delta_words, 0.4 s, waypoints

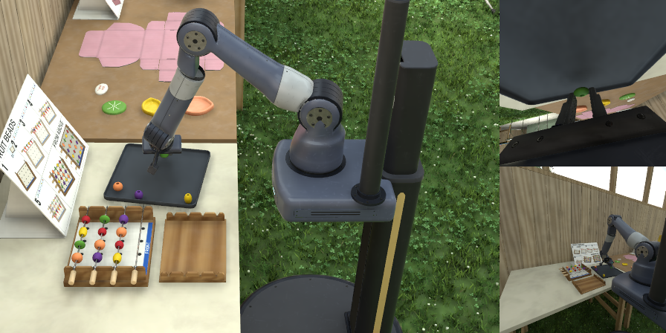R -229 1331 1841, -3 75 67, -100 0 -6, 26. Base. Camera 1376, 1 60 80, 100 -2 0

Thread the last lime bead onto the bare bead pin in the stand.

R left 8 up 47 near 47 tipnear 13 close 26 B500500500
